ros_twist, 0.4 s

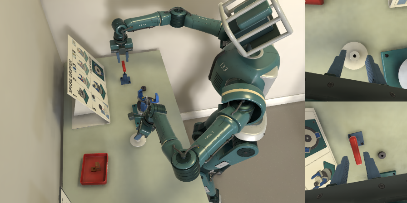R 612 -146 1023, 1 0 -100, -93 -36 0, 32. L 452 230 924, 42 0 -91, 1 -100 0, 43. Base. Camera 249 908 2006, 12 -63 -77, -98 -18 -1

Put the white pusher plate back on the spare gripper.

right_twist: {linear: {x: 0.000, y: 0.000, z: 0.000}, angular: {x: 0.00, y: 0.00, z: 0.00}}
right_gripper: {position: 0.032}
left_twist: {linear: {x: -0.003, y: -0.001, z: -0.071}, angular: {x: 0.00, y: 0.00, z: 0.00}}
left_gripper: {position: 0.043}
cmd_vel: {linear: {x: 0.000, y: 0.000}, angular: {z: 0.000}}
